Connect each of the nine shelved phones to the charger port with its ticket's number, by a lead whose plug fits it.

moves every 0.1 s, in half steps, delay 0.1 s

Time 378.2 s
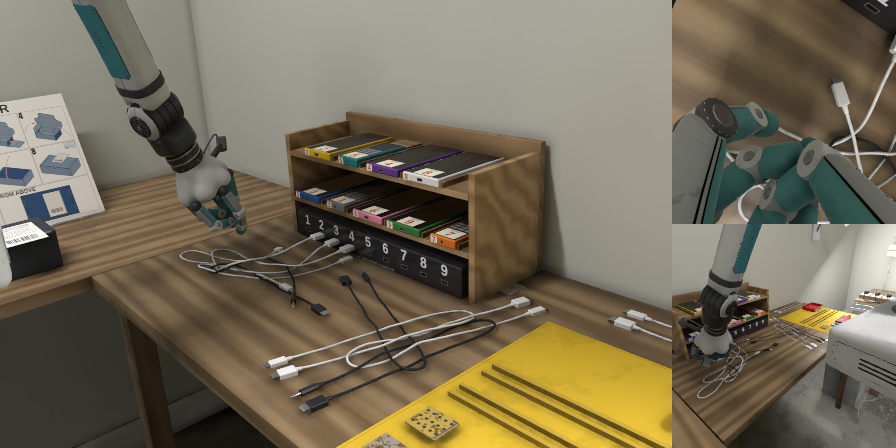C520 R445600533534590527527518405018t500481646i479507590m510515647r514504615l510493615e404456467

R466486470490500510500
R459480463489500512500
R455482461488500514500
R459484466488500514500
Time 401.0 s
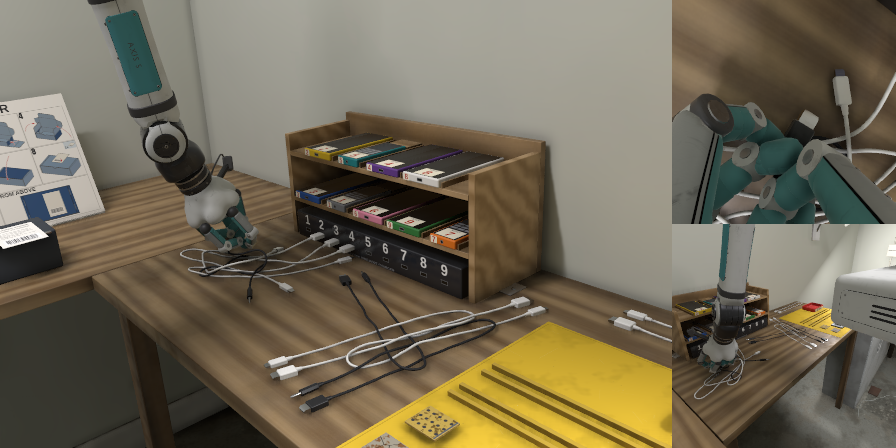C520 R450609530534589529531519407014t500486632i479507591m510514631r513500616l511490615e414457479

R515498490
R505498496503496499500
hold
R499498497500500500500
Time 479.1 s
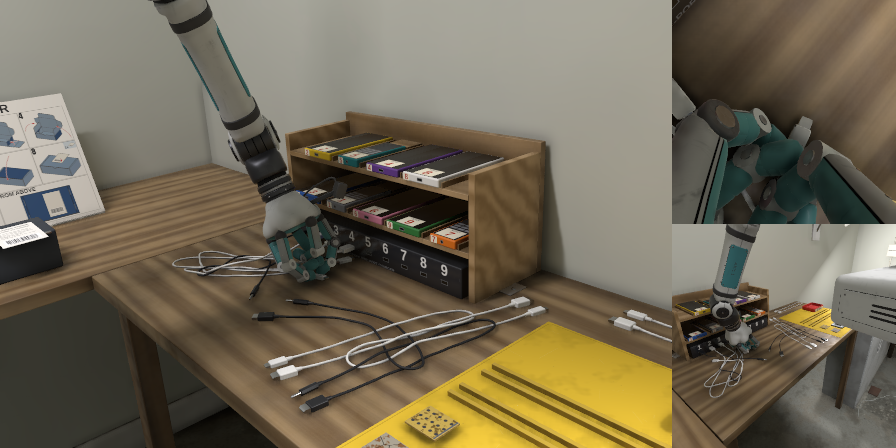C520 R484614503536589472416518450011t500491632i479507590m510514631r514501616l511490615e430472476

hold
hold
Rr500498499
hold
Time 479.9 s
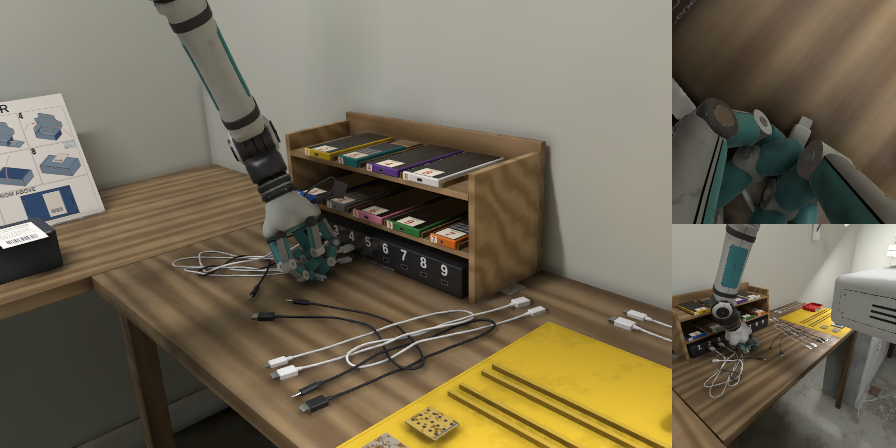C520 R484614503536589472416519450011t500491632i479507591m511514631r514502616l511490615e430472476

Rt500499500
Rt500499500m501501501
Rt500499500m501502501
Rt500499500l501502499
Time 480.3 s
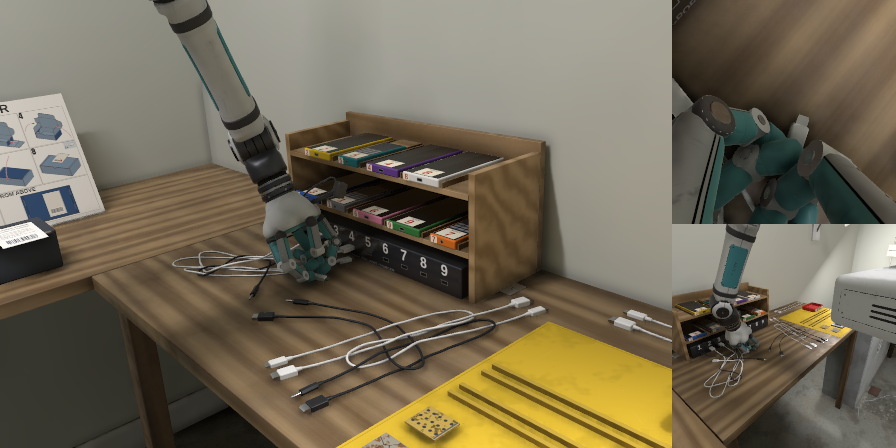C520 R484614503536589472416519450014t500489633i480507591m512515633r514502617l511490616e430472476

Rt500499500m501502501
hold
Rt500499500
Rm501501501
Rt500499500m501501501r500498499
Rm501501501
Rt500499500m501502501
R499490497t500480505m504505506r497485484l506514484
R498472499m504505506
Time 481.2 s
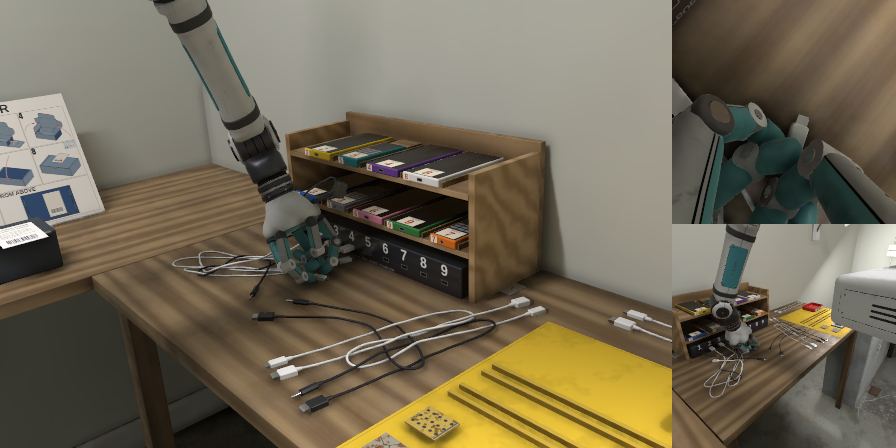C520 R484614503536589472416519450018t500486634i480507591m513518634r514502617l510490616e430472476

R494454503t500480504m503505505r497485483l506514484
R486444508t500490501m503505505l506514483
R486454508m503505505
R492478502t500498500m503505505
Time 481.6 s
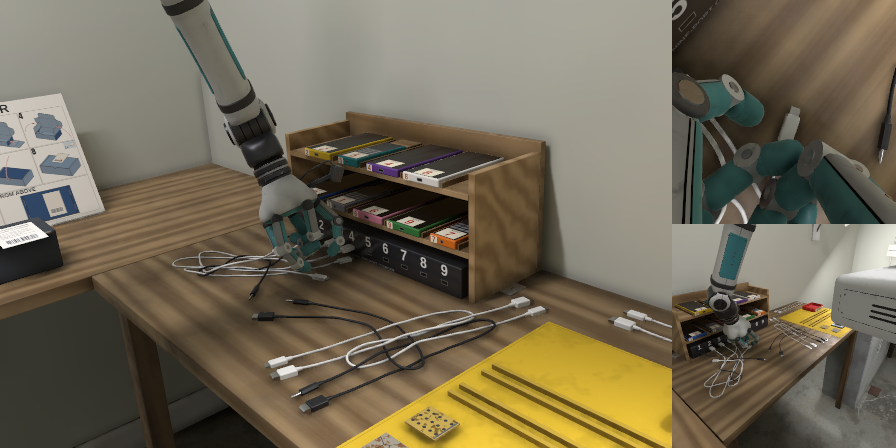C520 R482606505536589473416519450038t500464639i479507591m518524641r514501616l511491615e428465475

R498494499m503504503
Rm502502502
hold
R491490491503500504500t500499501
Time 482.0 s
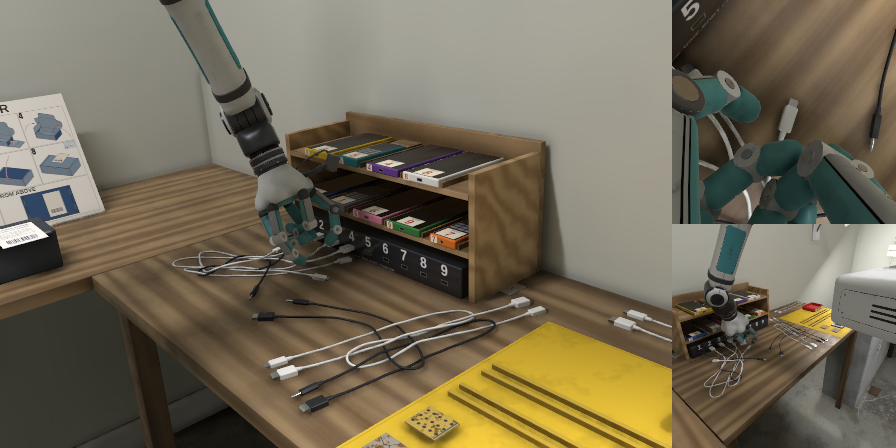C520 R481603505536589472416519450043t500462639i479507590m521529646r514501615l511491615e427463475

R478476478509500512500
R468464471513500518500
R466462467513500521500
R475470475511500517500t500499501
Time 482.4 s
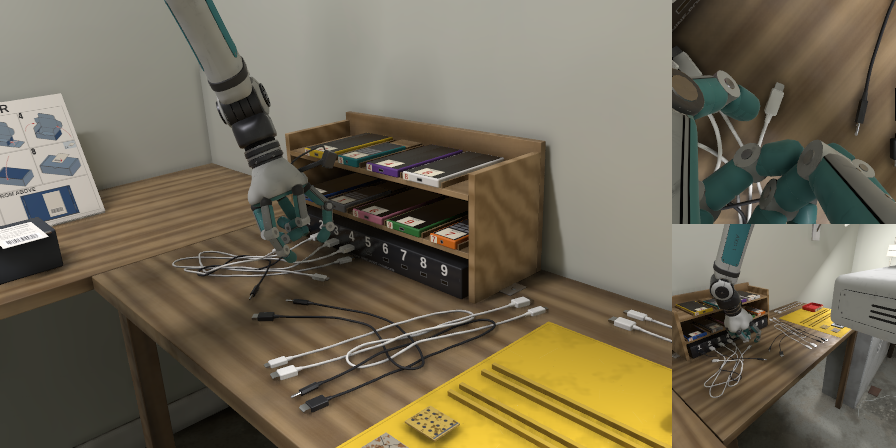C520 R476598501527594479414513451044t500461640i479507590m522530647r514501615l511491615e426452468

R489486487
R497496496501500503500t500499501
Rt500499501
R499498497t500499501
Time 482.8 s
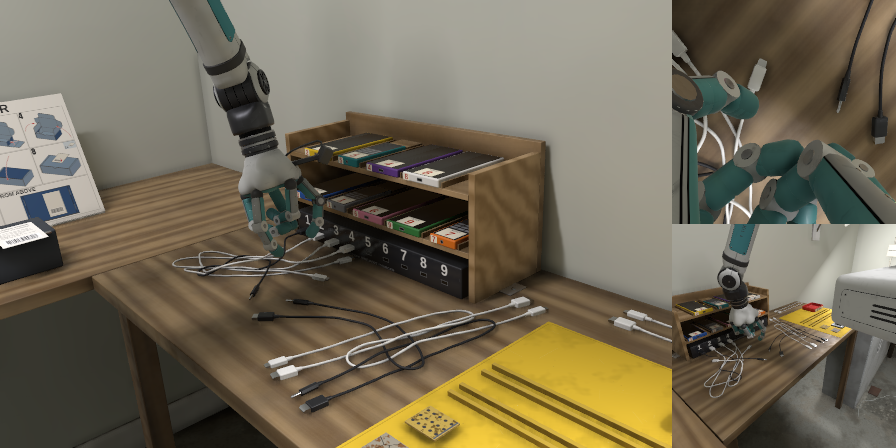C520 R474596499522596482414510451045t500460641i479507590m522530647r514501615l511491615e427449467

R498498495500496500500t500510491i533489550m497496488r483507508l469500529
R497498489497490501500i595469560r472522517l404477531
R497498485496482500500t500508493i630457533m497496488l385470515
R497498480495472497500r484513505l404475488
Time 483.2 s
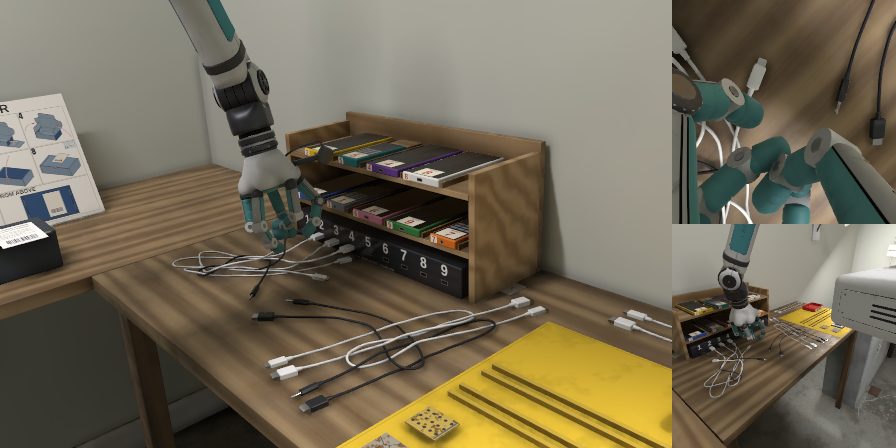C520 R473596498522596482416509446036t500469633i524491648m519525636r496515629l460482652e426449466

R495498476494468499500t500500501r492507502
R494498474494468499500r495503501
R497498473494468499500i508498493l493499494
R495498472493470501500i505499496r498500500
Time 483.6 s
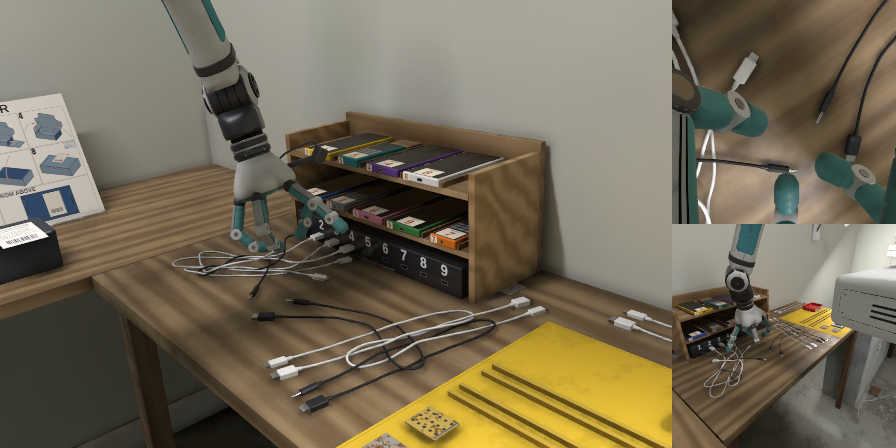C520 R473596494527595483429507430043t500470634i608465633m518524632r484524632l390464632e426447465

R494498474493470501500t500500498
R494498474493470501500t500501499
R496498475495470502500
R497498473495470502500
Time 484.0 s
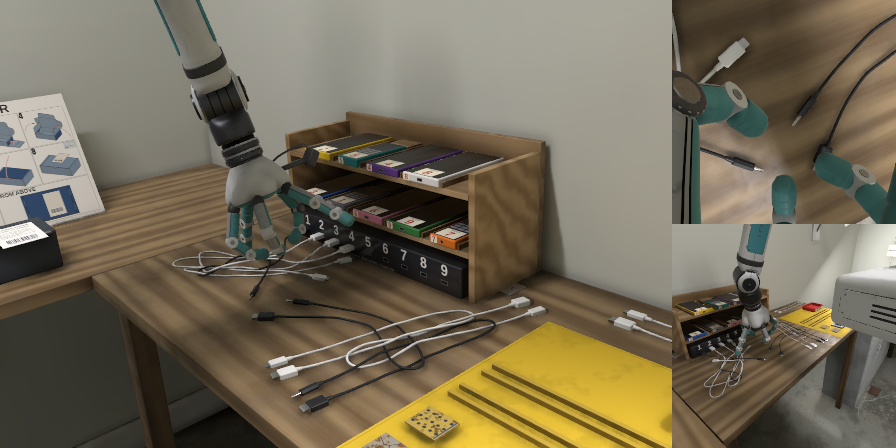C520 R472595489530594485448503415044t500470633i613463629m518524632r483524633l387464629e426445463

R495498472495472502500
R495498472496472503500
R497498473495472504500
R497498473495472504500
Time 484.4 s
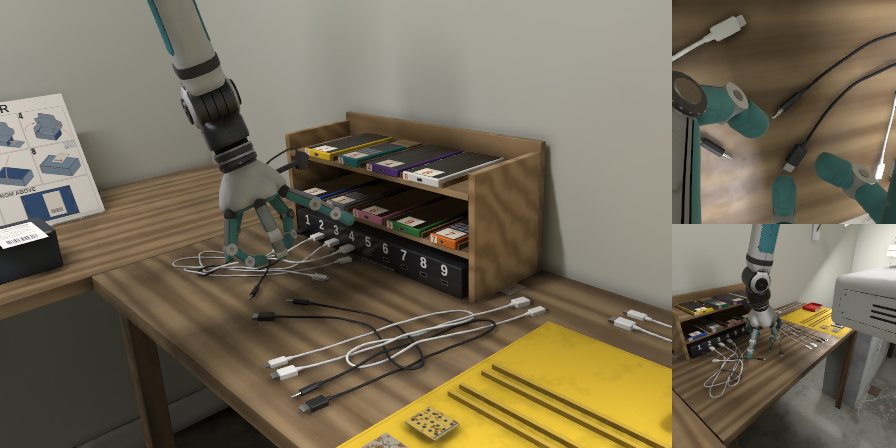C520 R471595483532594488469499405044t500470633i613464629m518524632r482524633l387464629e426442461

R495500472496472503500
R495498472496474503500
R496498475495474504500
R497498473495474504500
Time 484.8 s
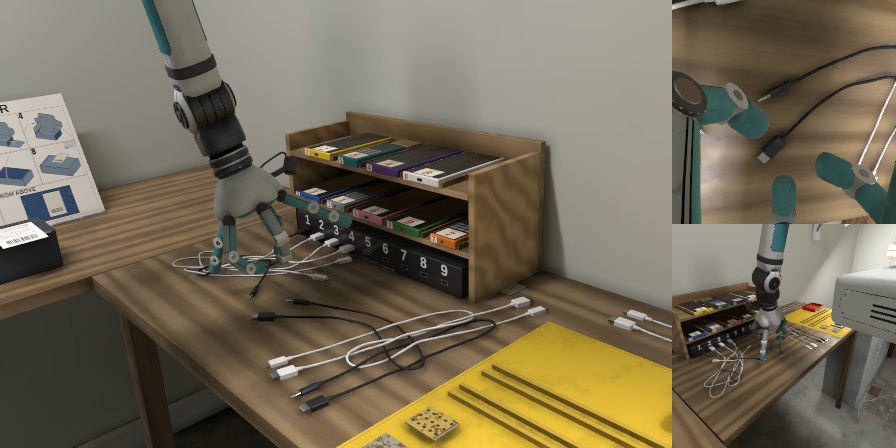C520 R470595478532595492490495401044t500470633i613464629m518524632r482524633l387464629e427440458

R497498473497474505500
R498498474497474505500
R501498478498476503500
R503498479498476503500
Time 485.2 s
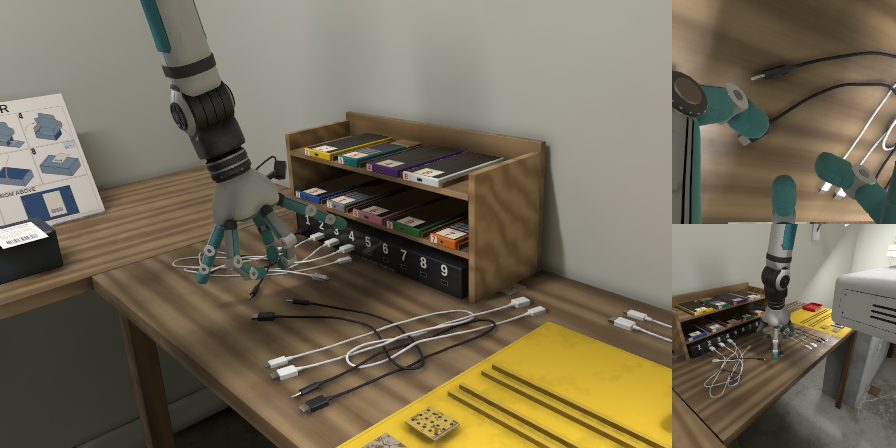C520 R470595472529596495513491401044t500470633i613464629m518524632r482524633l387464629e430438453

R504498480497476505500
R506498481499476506500
R508500482500476504500
R508500482498476503500
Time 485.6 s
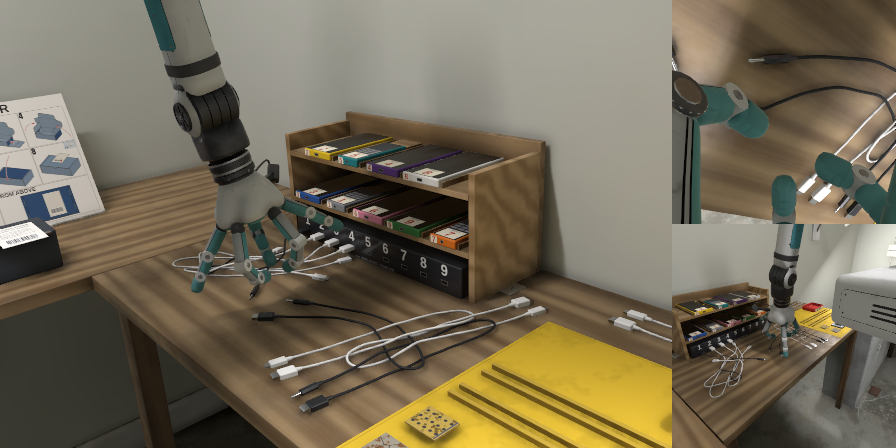C520 R471595468526597499531491405044t500470633i613464629m518524632r482524633l387464629e432437449

R505500482498476503500
R505498482498476503500
R506498481498476503500
R506498481500476504500
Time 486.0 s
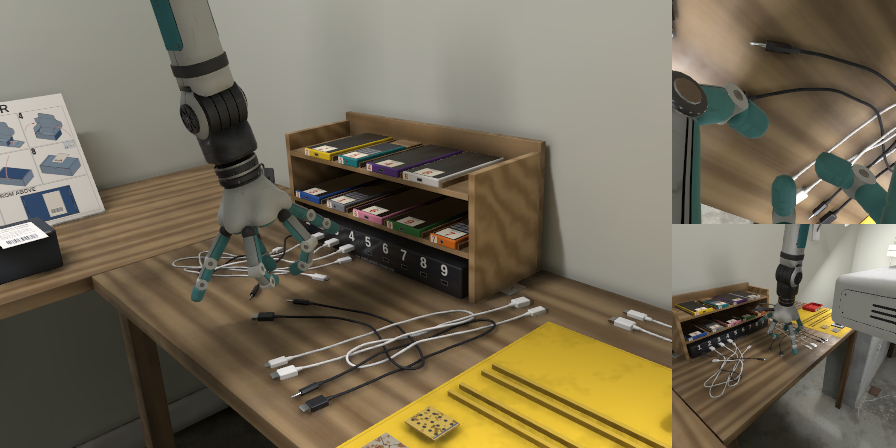C520 R473595465523597502549490413044t500470633i613464629m518524632r482524633l387464629e434437445

R506498481500476504500
R506498481498476503500
R505500482499476502500
R505500482501476503500
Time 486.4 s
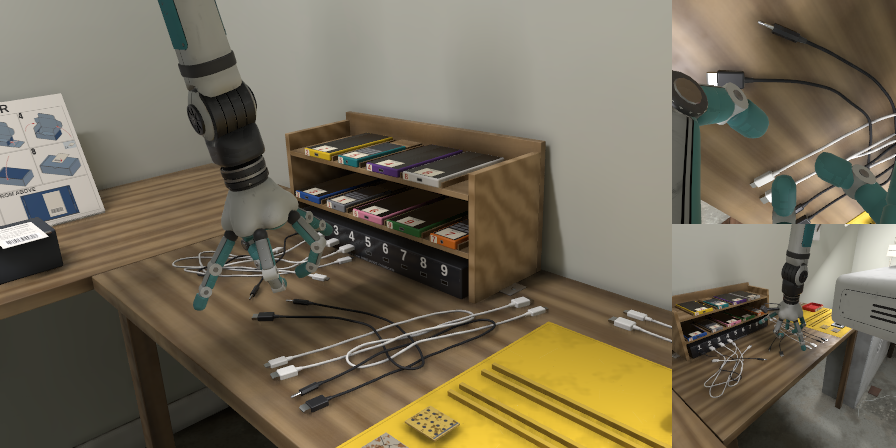C520 R475595462520598506564491424044t500470633i613464629m518524632r482524633l387464629e437437441

R506500481501476503500
R505498482501478503500
R505498487500482500500
R505500487500482500500
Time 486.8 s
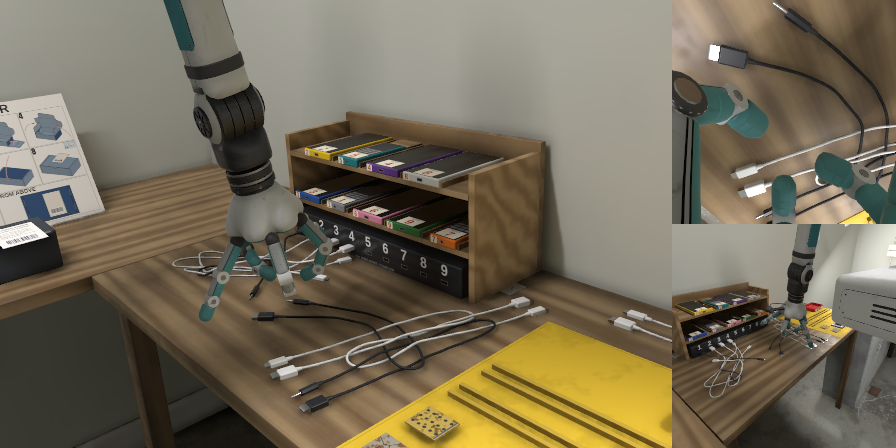C520 R476595459518598509576493435044t500470633i613464629m518524632r482524633l387464629e438437438

R504500484500480500500
R505500482502478501500
R505498482503476499500
R506498481503476499500
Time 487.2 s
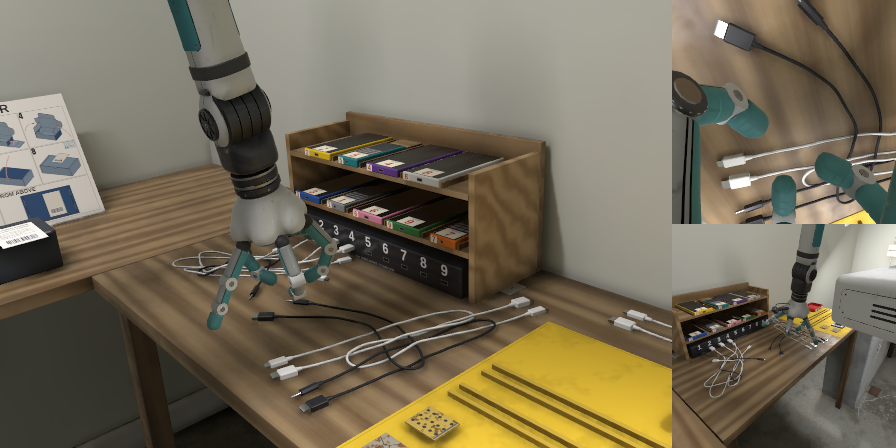C520 R477596456515598512585493447044t500470633i613464629m518524632r482524633l387464629e440437435

R504498481503476499500
R505500482501476498500
R505500482501474498500
R506500481504474497500
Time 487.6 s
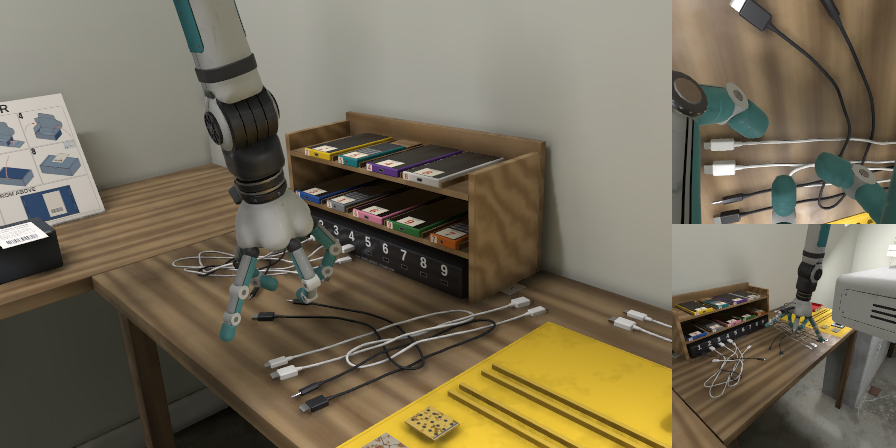C520 R479595453513598516593493464044t500470633i613464629m518524632r482524633l387464629e442437431

R505500482504476497500
R505498482501476498500
R505498482501476498500
R505498482504476497500
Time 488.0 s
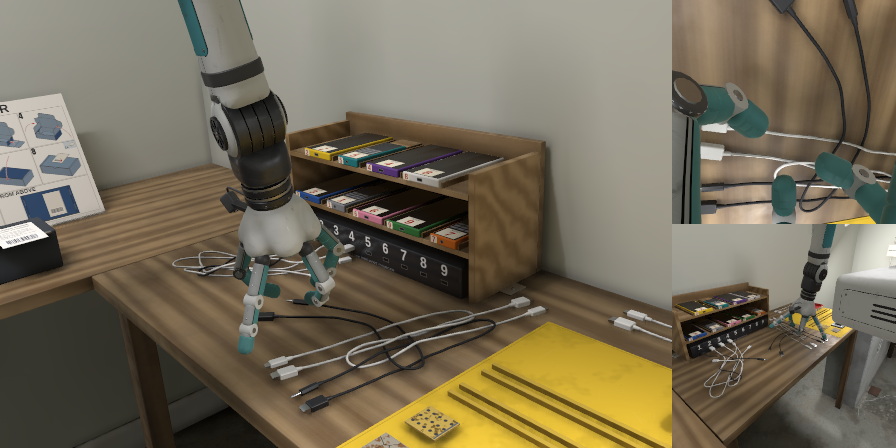C520 R480595449511597520599492485044t500470633i613464629m518524632r482524633l387464629e444437426

R505500482504474497500
R507500483501474498500
R507498483501474498500
R505498482501474498500
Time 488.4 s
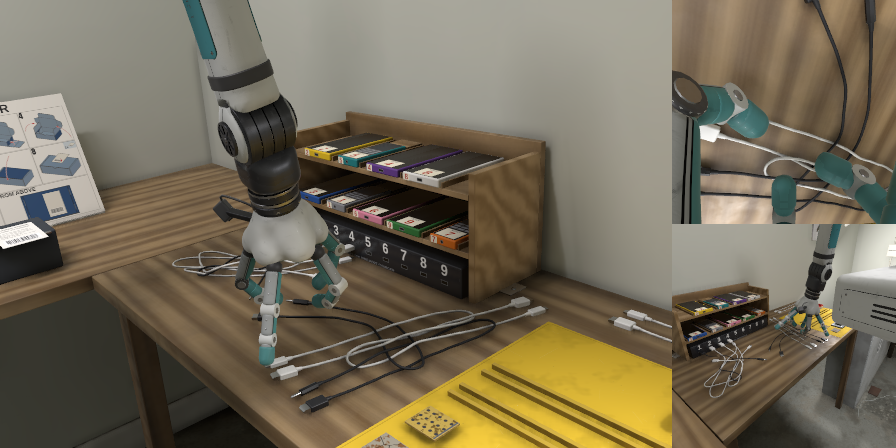C520 R482596445508597524599491505044t500470633i613464629m518524632r482524633l387464629e446438422

R506498481501474498500
R507498483501474498500
R507498483499474497500
R504500484498472499500
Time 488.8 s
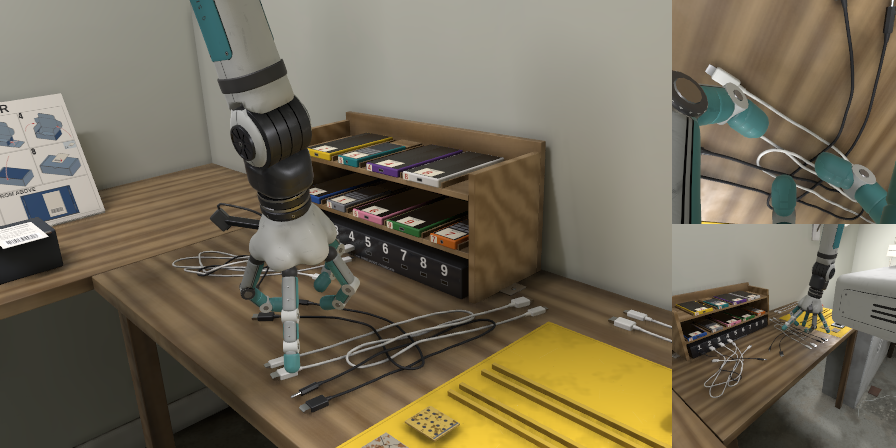C520 R483595442505596526597489522044t500470633i613464629m518524632r482524633l387464629e447439419

R505500482498472499500
R505498482498472499500
R505498482498472499500
R504498484498472499500
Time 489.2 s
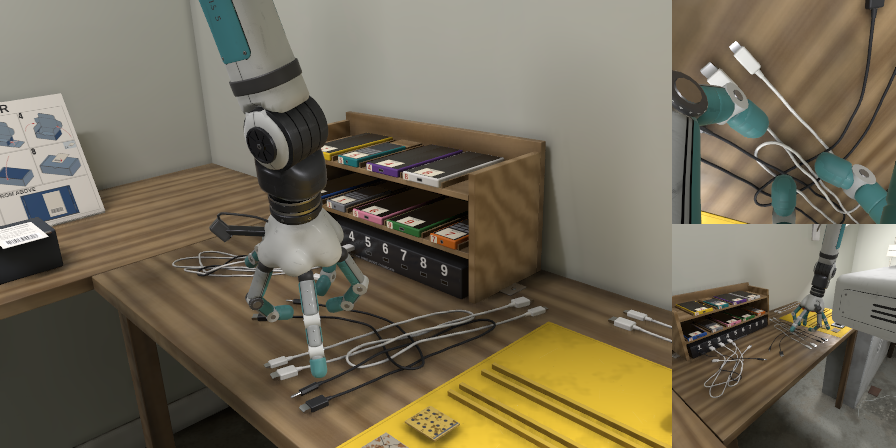C520 R485595438500597525590489543044t500470633i613464629m518524632r482524633l387464629e448440417

R504498481498472499500
R502498480498470499500
R504498481498470499500
R503500483497470501500
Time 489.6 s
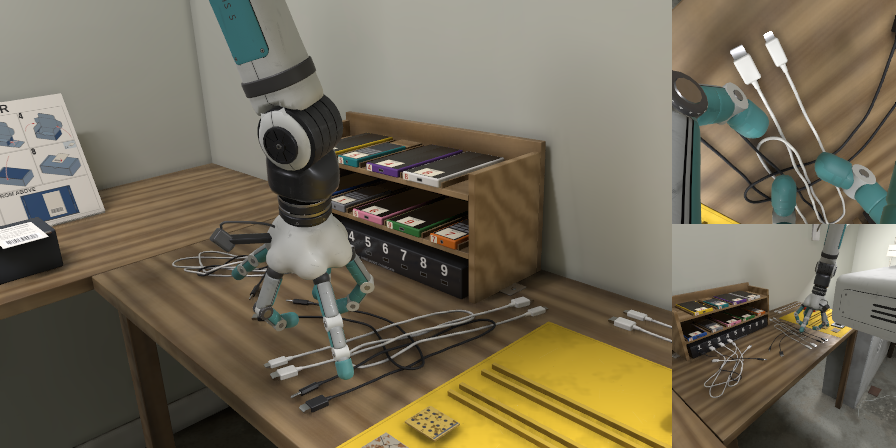C520 R486595434495597523576489564044t500470633i613464629m518524632r482524633l387464629e450441415

R501500482497470501500
R504498481496470500500
R502498480496470500500
R502498480495468502500
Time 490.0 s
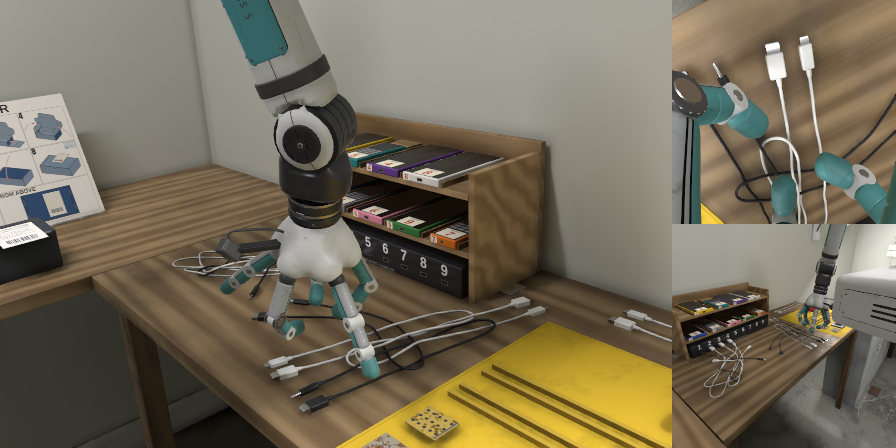C520 R487595430489598519559491580044t500470633i613464629m518524632r482524633l387464629e451442414

R503498483495472502500
R500498491497484501500
hold
hold
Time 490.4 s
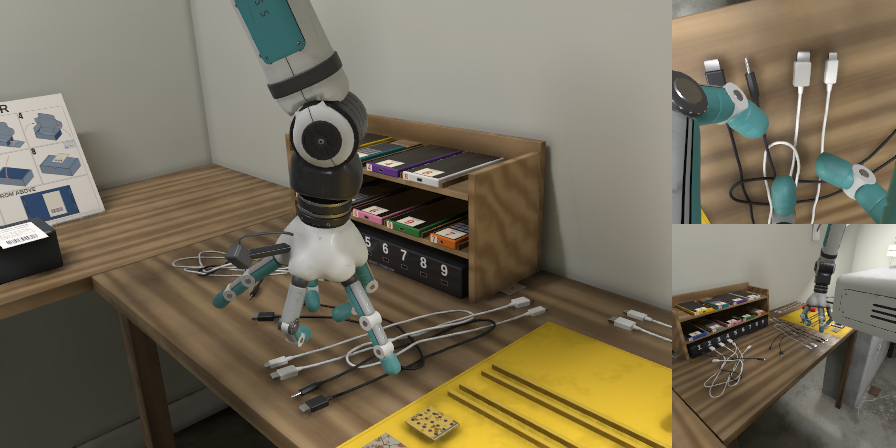C520 R487595427486598514545494589044t500470633i613464629m518524632r482524633l387464629e451443414

hold
hold
R499500502
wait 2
R498498499500498500500
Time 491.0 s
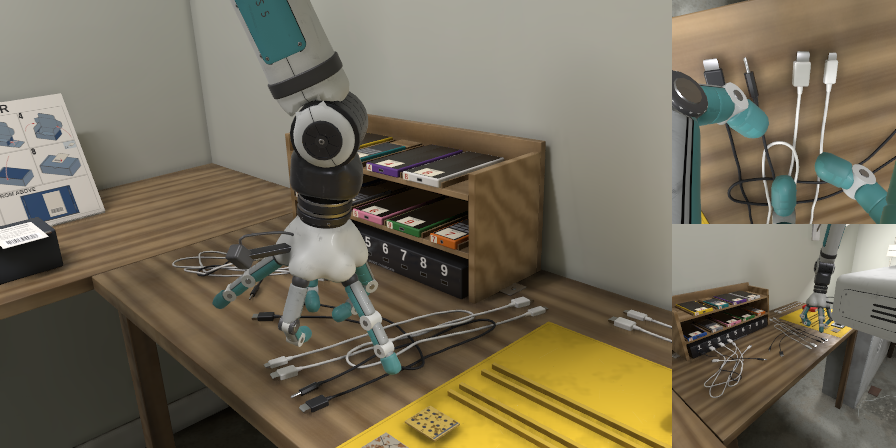C520 R487596428486598514545494589044t500470633i613464629m518524632r482524633l387464629e451443414

R500498491497486501500
R502498485495472502500
R501498482495468502500
R501498482494468503500
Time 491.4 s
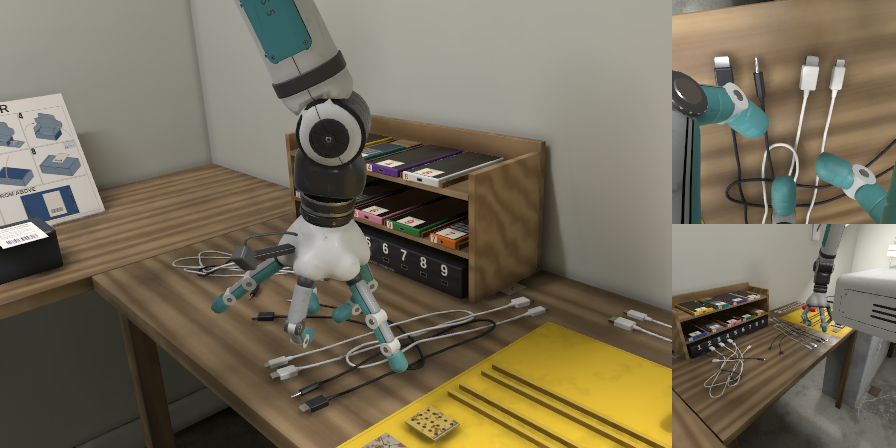C520 R487595425483598510532496595044t500470633i613464629m518524632r482524633l387464629e452443414

R502498480494466503500
R501500482494466503500
R503500483491466504500
R503498483491466504500
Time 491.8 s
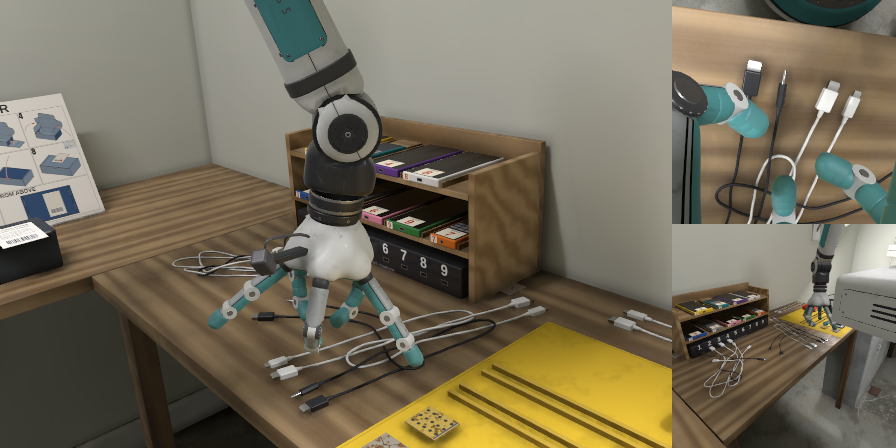C520 R488596421479598500507501600044t500470633i613464629m518524632r482524633l387464629e453445416

R502498485491468504500
R502498485490468506500
R501498487493474505500
R499500490495480504500
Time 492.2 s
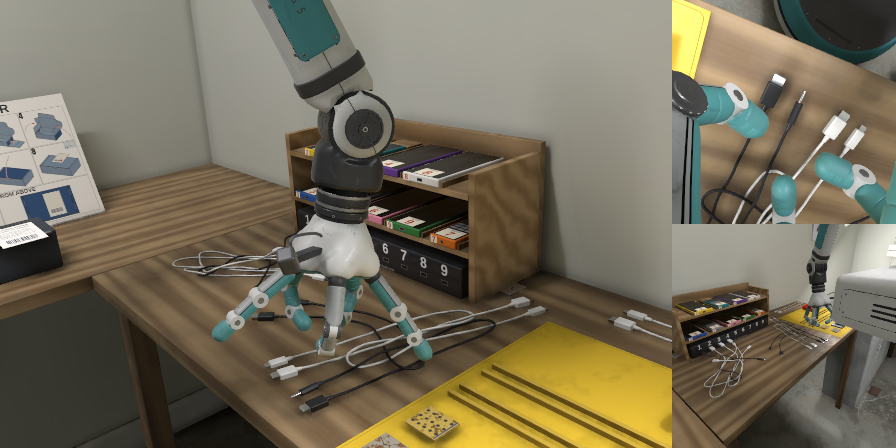C520 R489595418477597488482508598044t500470633i613464629m518524632r482524633l387464629e453446418

hold
R499498497
hold
hold
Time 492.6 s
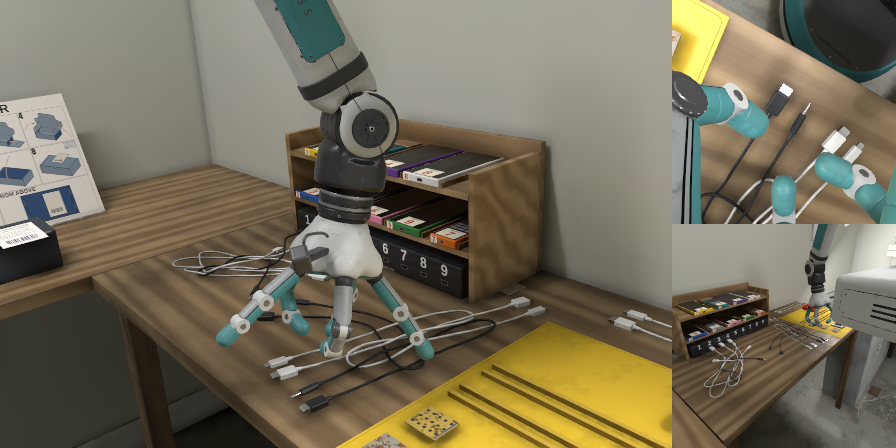C520 R489595417477596485476509597044t500470633i613464629m518524632r482524633l387464629e453447418

Ri499500500r504494503l502500500
Ri489503508l511503508
Ri479506515r503496504l521506514
Ri479507514r500501505l521507513
Ri478507512r498503505l522507511
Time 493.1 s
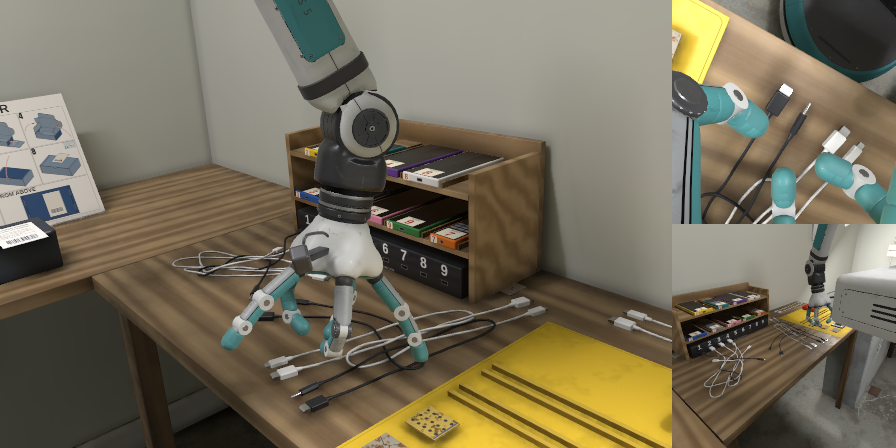C520 R489595417477596485476509597040t500470633i604466636m518524632r486520636l397466636e453447418

Ri477508510r497504505l523508509
Ri477508508r497504505l523508507
Ri476508506r497504505l523508505
Ri476508504r497504504l524508503
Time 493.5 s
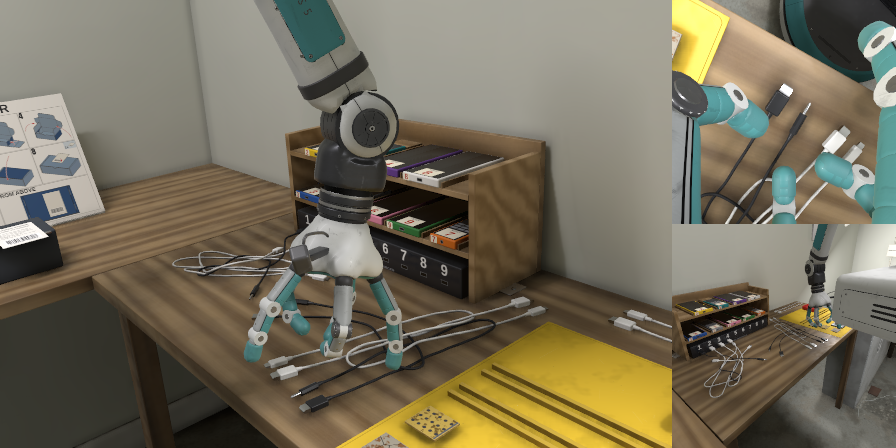C520 R489595417477596485476509597043t500470633i577475650m518524632r483524642l424475649e453447418

Ri476508502l524508501
Ri476508499l523507499
Ri476508498l518506497
Ri477507495l513504497
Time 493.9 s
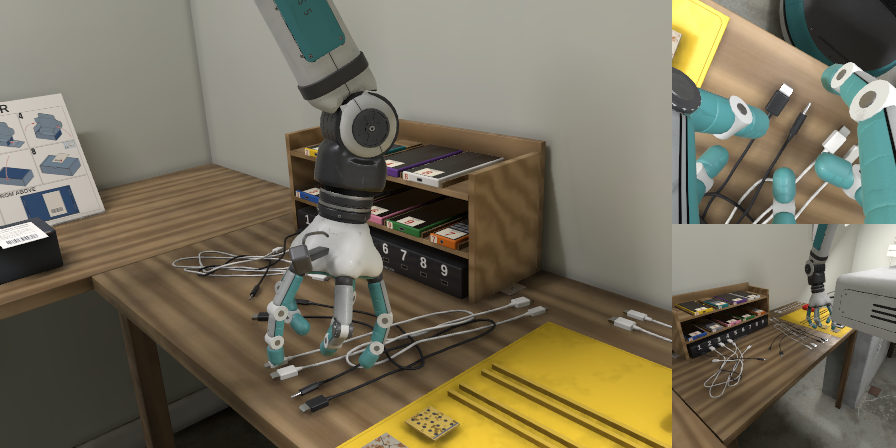C520 R489595417477596485476509597046t500471633i544486653m518524632r480528646l456486651e453447418

Ri477507493l509503496
Ri478507492
Ri479507490
Ri480507488
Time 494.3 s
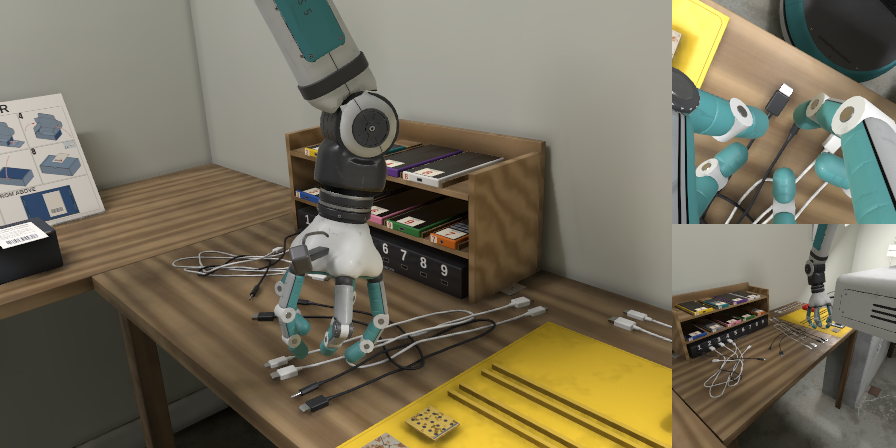C520 R489595417477596485476509597046t500470633i517494646m518524632r480528646l467489647e453447418

Ri481506487
Ri483506485
Ri484505484
Ri485505483
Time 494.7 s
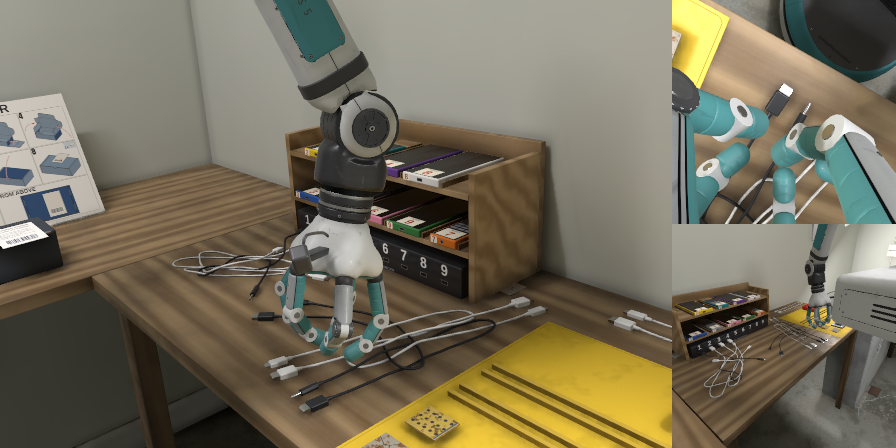C520 R489595417477596485476509597046t500470633i495502630m518524632r480528646l467489646e453447418

Ri487504482
Ri491503484
Ri495501488
Ri498501490
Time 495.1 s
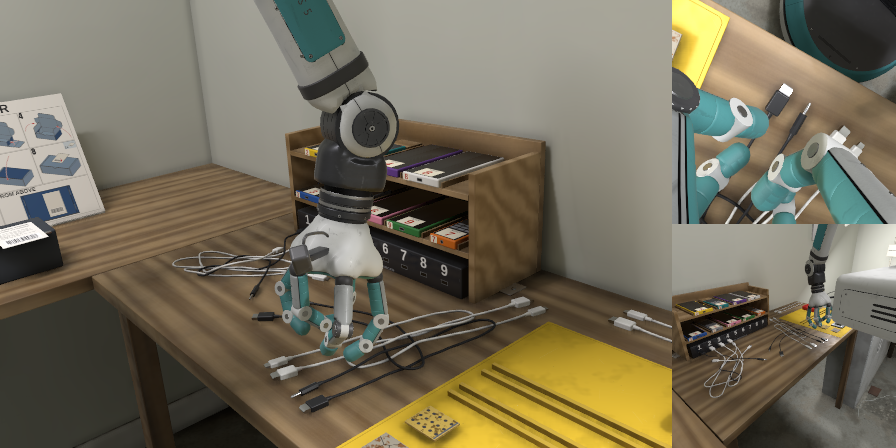C520 R489595417477596485476509597046t500470633i481506612m518524632r480528646l467489646e453447418

Ri500500492
Ri500500492
Ri501500492
Ri501500493
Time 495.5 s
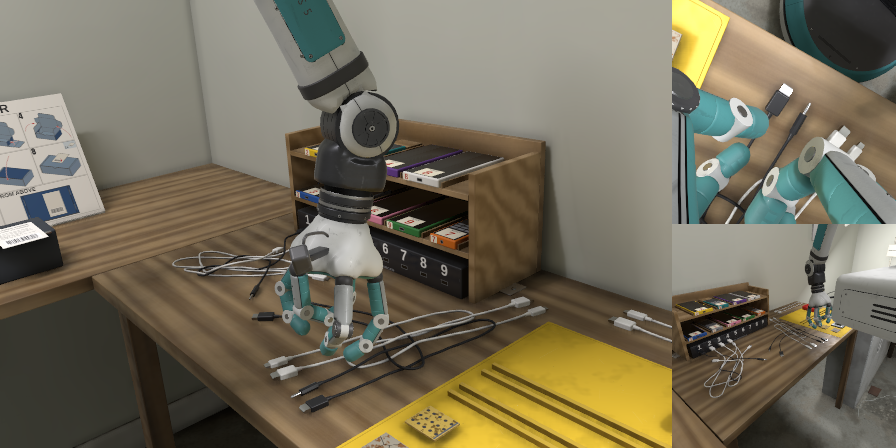C520 R489595417477596485476509597046t500470633i479507600m518524632r480528646l467489646e453447418

hold
hold
hold
Rr507491500l510503500
Rr506492501l510503502
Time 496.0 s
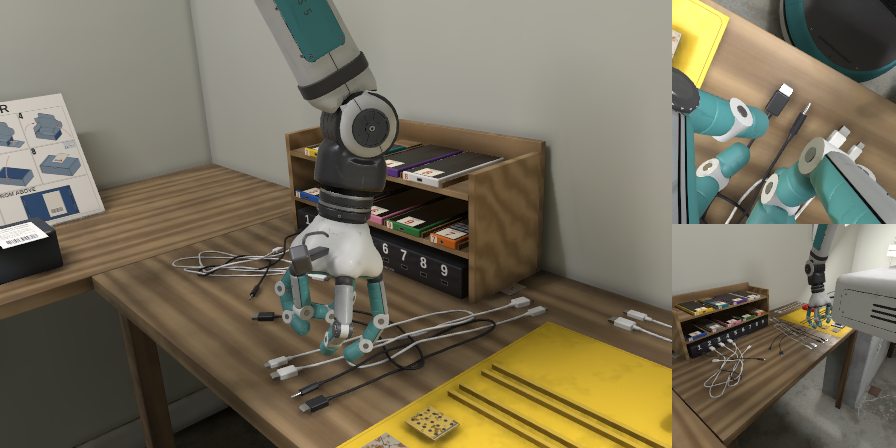C520 R489595417477596485476509597045t500470633i480507593m518524632r481526647l469490646e453447418

Rr512483490l520506491
Rr512483489l520507490
Rr512483488l520506489
Rr511485486l518506487
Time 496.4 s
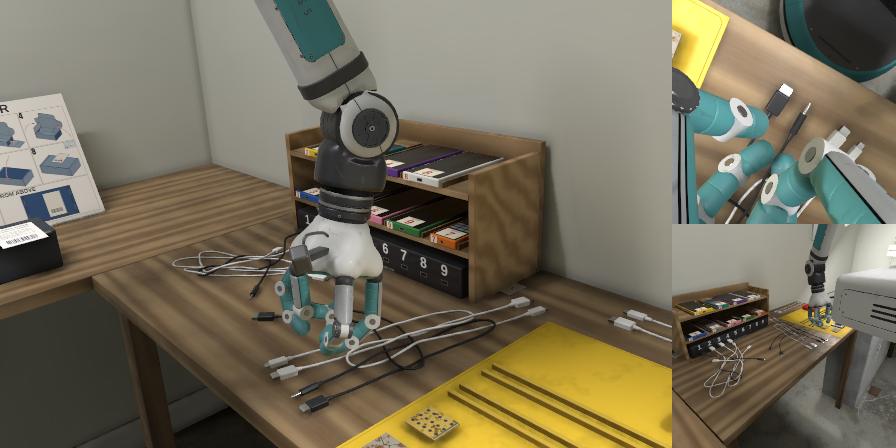C520 R489595417477596485476509597032t500470633i480507593m518524632r493510638l488496639e453447418

Rr510486485l517506486
Rr508485485l515508485
Rr505485484l514509484
Rr503484484l512511484
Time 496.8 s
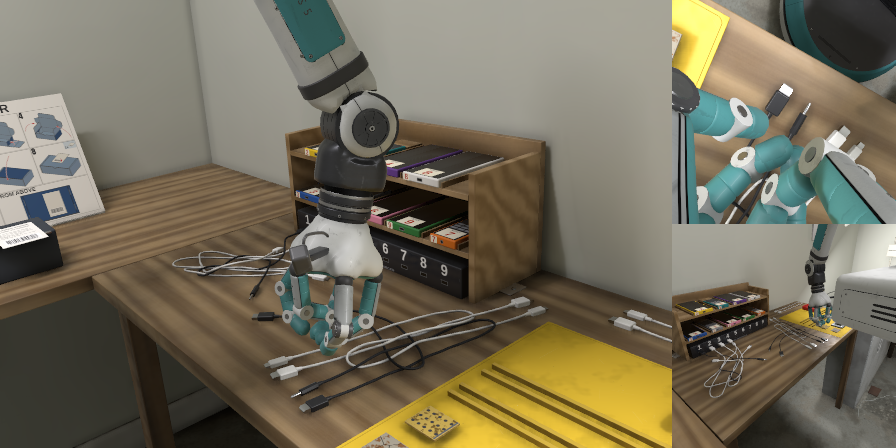C520 R489595417477596485476509597029t500471633i480507593m518524632r507503628l504493629e453447418

Rr502484484l511512483
Rr500484483l510512483
R500502500497498501500t500499499r500484483l510512483
R502516501492498507500r499484483l509513483
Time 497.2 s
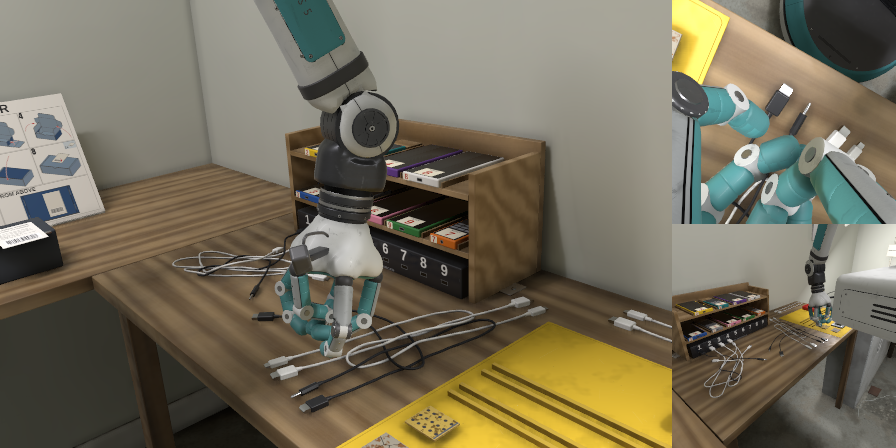C520 R489595416477596485476510597032t500470633i480507593m518524632r512502623l508492623e453447418

R503532502484498512500r498484483l509513483
R506542501480496516500r498484483l508514483
R506540501482496515500r498484483l508514483
R503524499488498509500r497484483l508514483
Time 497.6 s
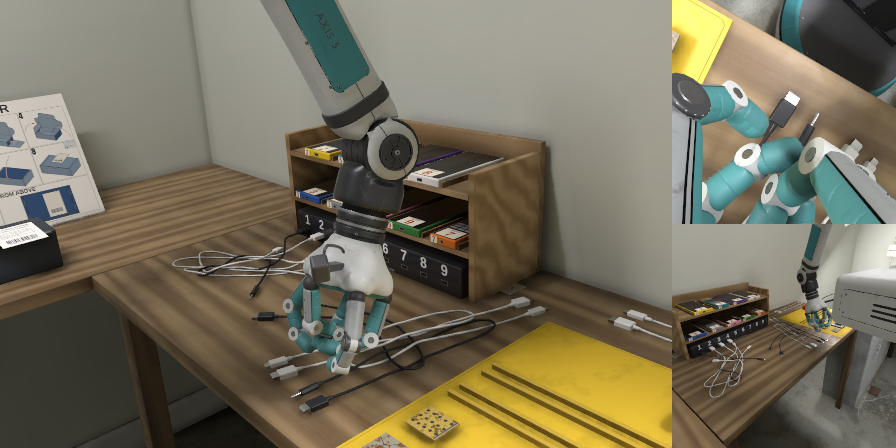C520 R490603417468591473472518594033t500470632i480507593m518524632r513501619l510492619e458456422

R498506499496500503500
Rr497484483l507514483
hold
Rr498487487l506512487
